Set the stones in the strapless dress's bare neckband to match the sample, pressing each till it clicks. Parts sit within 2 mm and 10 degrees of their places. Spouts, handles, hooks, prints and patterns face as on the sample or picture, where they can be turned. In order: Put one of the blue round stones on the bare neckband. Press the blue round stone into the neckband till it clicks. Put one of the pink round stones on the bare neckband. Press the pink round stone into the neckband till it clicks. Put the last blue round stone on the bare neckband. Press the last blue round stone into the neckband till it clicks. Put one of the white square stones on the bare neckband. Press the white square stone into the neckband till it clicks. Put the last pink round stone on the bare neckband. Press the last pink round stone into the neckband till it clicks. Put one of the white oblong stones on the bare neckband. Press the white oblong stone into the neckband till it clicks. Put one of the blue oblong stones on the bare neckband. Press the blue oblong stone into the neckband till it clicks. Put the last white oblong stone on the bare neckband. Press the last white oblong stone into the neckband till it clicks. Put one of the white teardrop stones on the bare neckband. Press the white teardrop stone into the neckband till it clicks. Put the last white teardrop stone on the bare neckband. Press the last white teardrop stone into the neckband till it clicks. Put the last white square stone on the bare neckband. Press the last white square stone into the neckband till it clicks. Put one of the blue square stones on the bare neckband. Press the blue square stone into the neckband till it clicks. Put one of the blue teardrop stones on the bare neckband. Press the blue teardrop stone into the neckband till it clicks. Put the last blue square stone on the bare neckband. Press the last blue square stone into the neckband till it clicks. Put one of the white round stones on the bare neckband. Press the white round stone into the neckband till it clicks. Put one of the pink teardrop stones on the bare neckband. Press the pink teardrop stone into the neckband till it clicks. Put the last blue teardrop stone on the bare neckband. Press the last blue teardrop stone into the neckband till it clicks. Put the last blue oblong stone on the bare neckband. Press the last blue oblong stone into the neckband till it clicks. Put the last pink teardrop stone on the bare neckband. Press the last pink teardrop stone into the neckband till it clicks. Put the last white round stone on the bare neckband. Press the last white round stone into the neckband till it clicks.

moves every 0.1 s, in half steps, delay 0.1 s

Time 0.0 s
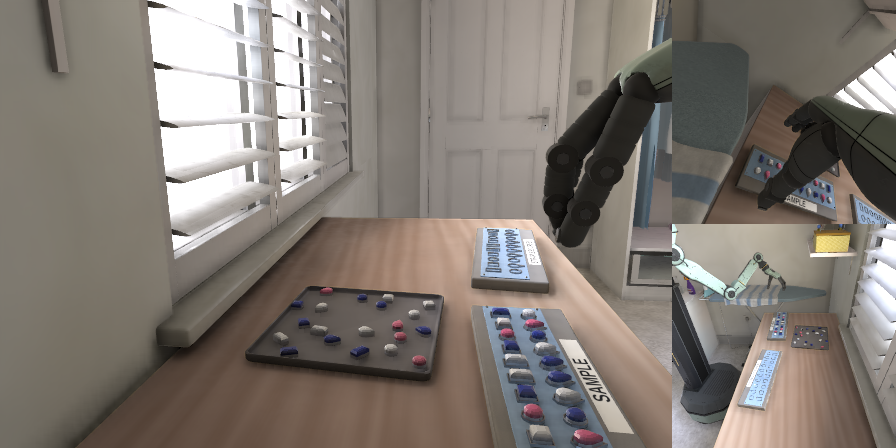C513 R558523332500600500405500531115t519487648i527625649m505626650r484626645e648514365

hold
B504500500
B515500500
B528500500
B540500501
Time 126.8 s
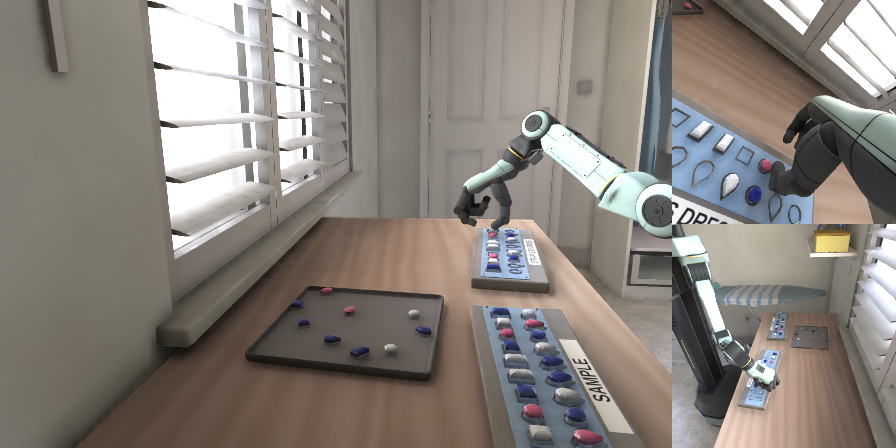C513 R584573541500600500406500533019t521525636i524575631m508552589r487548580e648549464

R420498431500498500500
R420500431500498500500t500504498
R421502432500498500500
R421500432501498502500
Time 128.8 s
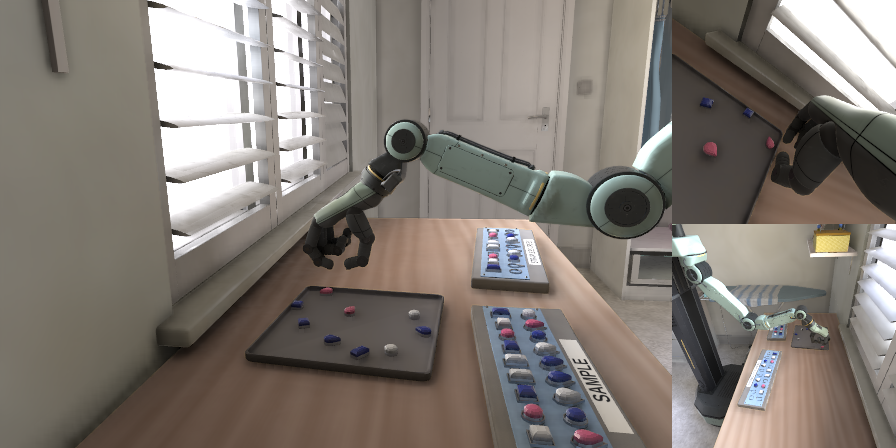C513 R495574464501600500403501526007t522537629i524576631m508552589r487548580e603536434

R439518448
R453522460501498502500
R468528473
R480530485
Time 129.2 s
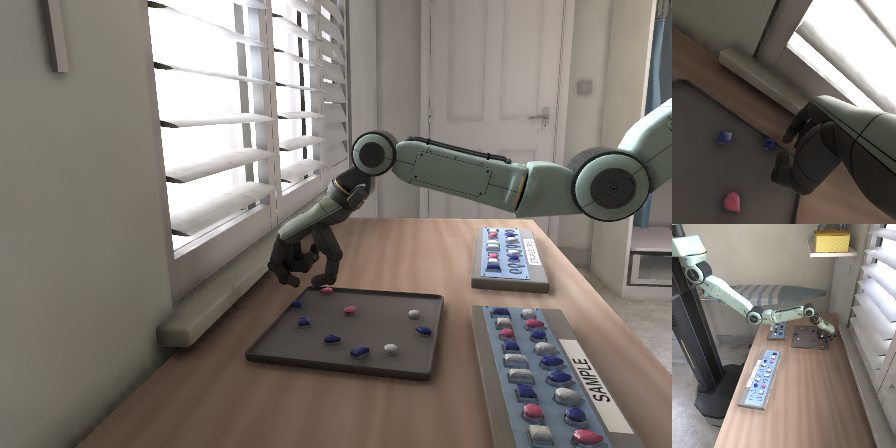C513 R483578453501600500403500524007t522537629i524576631m508552589r487548580e596529431

R490520493
hold
hold
R503500501
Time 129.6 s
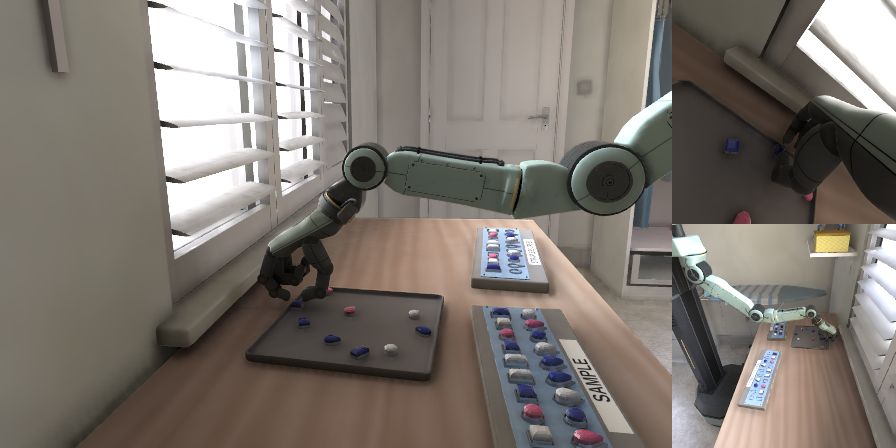C513 R481581451500600500403500524007t522537629i524576631m508552589r487548580e595529430

hold
R499502498499498498500
R497504497
R497506497500498500500
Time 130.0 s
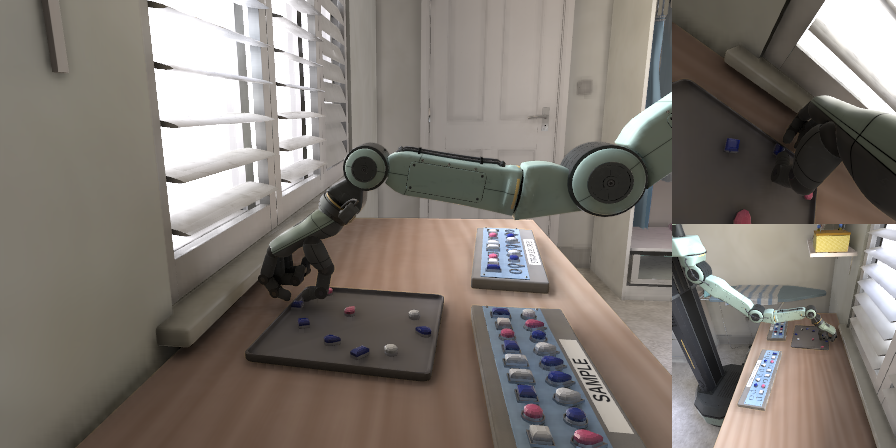C513 R481582451500600500403500524007t522537629i524576631m508552589r487548580e595529430

R499506498
R504504498
R508502499
R516500497
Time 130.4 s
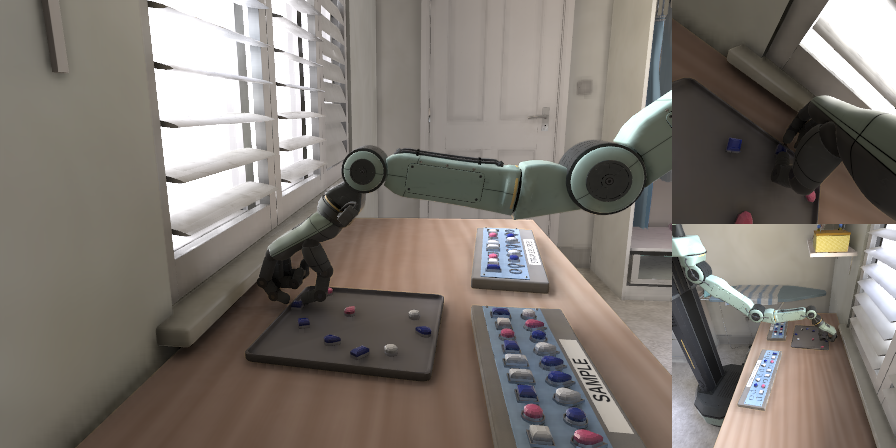C513 R481583451500600500403500523007t522537629i524576631m508552589r487548580e596529430

R520500495
R524500494i500498499
R524500494i500497498
R522500495
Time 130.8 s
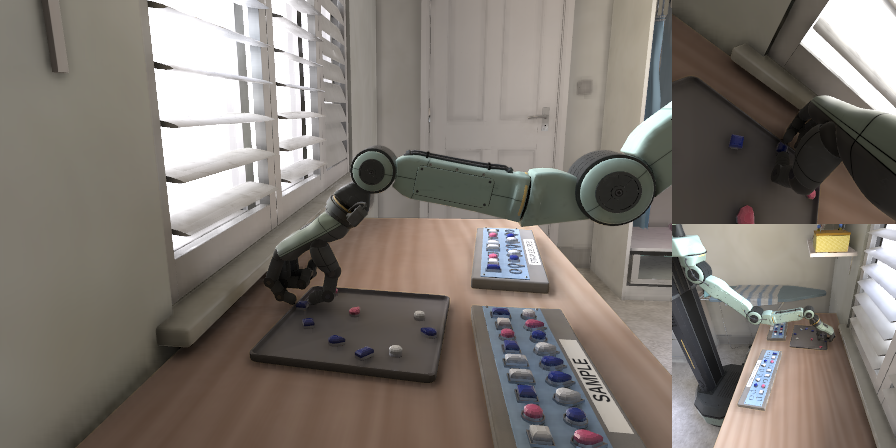C513 R485583450500600500403500523008t522538629i524578632m508552589r487548580e599533429

R520500495i500497498
R516500497i500497498
R512500497
R505498498i500497499
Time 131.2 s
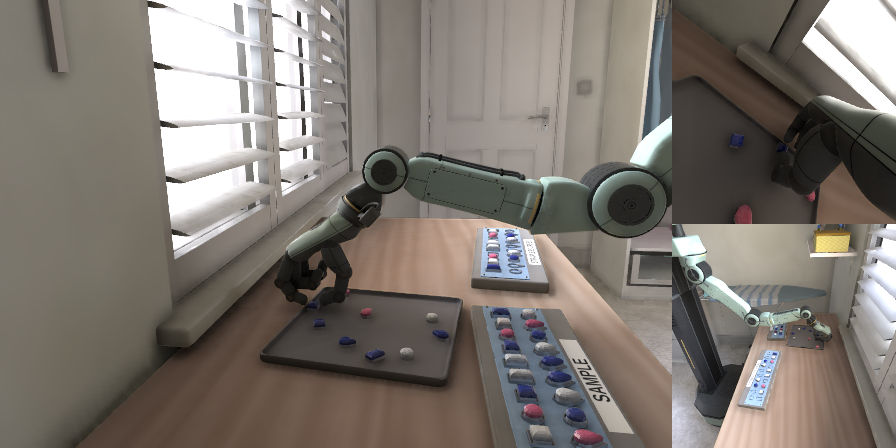C513 R489583449500600500403500523008t522538629i523577630m508552589r487548580e603537428

R500496500i500499500
R495494504i500501501
R494492507
R496494506
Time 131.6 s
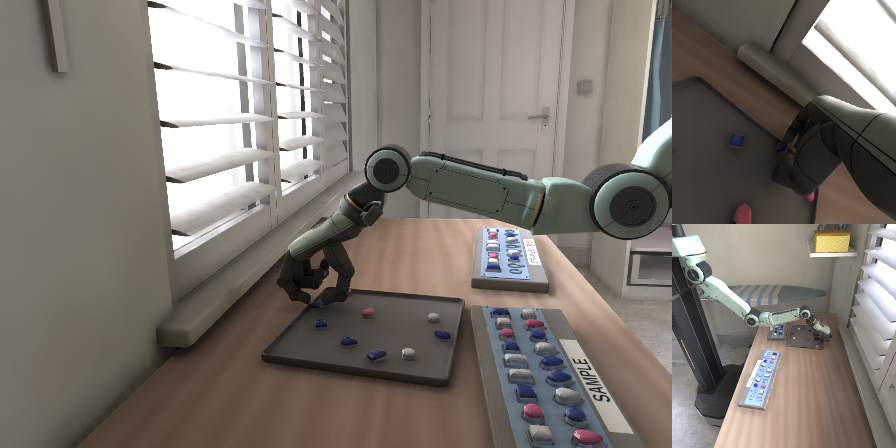C513 R489582449500600500403500523007t522538629i524575630m508552589r487548580e603537428

hold
hold
hold
R498506496
R498512495
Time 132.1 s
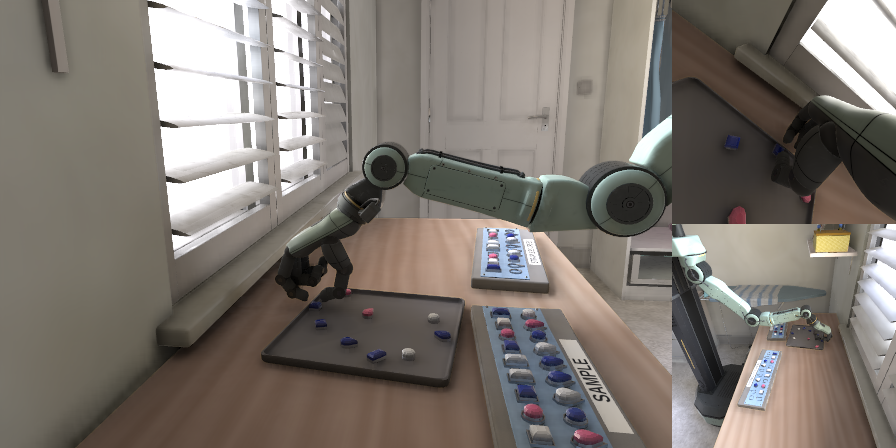C513 R489581450500600500403500523007t522538629i524575630m508552589r487548580e602536429

R498512496
R499508498
hold
hold
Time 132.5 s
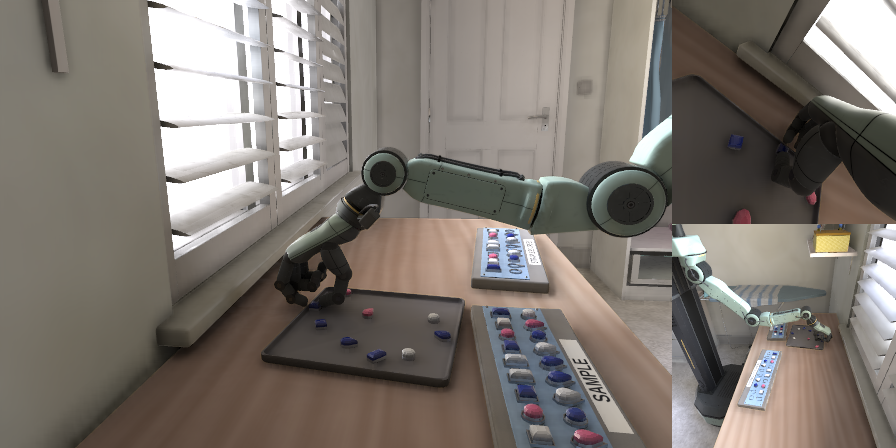C513 R488584449500600500403500523007t522538629i524575630m508552589r487548580e602536428

hold
Rt500503499i500497500
Rt500505500i500495501
Ri500495500
Rt500500499i500499499
Rt500502498i500498498m500500497r500501497
